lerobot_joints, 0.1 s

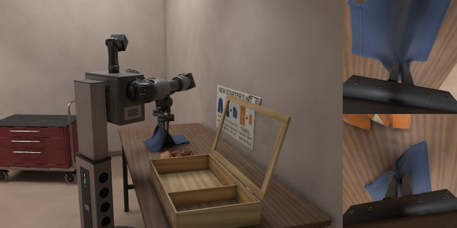R joints 94 -5 -110 90 -69 5 124, 469 19 130, -1 0 -100, -87 50 1, 12. L joints 94 20 -111 86 -70 5 36, 563 184 129, 0 0 -100, -87 49 0, 8. Torso joints 792. Base. Camera -948 -1541 717, 67 71 -22, 73 -69 -1
{"right_j1.pos": 94.2, "right_j2.pos": -4.6, "right_j3.pos": -110.2, "right_j4.pos": 89.9, "right_j5.pos": -69.4, "right_j6.pos": 4.7, "right_j7.pos": 124.2, "right_grip.pos": 11, "left_j1.pos": 93.9, "left_j2.pos": 20.4, "left_j3.pos": -111.5, "left_j4.pos": 86.3, "left_j5.pos": -70.3, "left_j6.pos": 5.0, "left_j7.pos": 36.5, "left_grip.pos": 8, "t1.pos": 792.3, "forward.pos": 0.0, "left.pos": 0.0, "turn_left.pos": 0.0}

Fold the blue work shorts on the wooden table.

{"right_j1.pos": 94.8, "right_j2.pos": -4.6, "right_j3.pos": -109.8, "right_j4.pos": 90.3, "right_j5.pos": -70.0, "right_j6.pos": 5.1, "right_j7.pos": 124.6, "right_grip.pos": 6, "left_j1.pos": 94.5, "left_j2.pos": 20.5, "left_j3.pos": -111.2, "left_j4.pos": 86.7, "left_j5.pos": -70.7, "left_j6.pos": 5.4, "left_j7.pos": 36.7, "left_grip.pos": 4, "t1.pos": 792.4, "forward.pos": -0.1, "left.pos": 0.0, "turn_left.pos": 0.0}
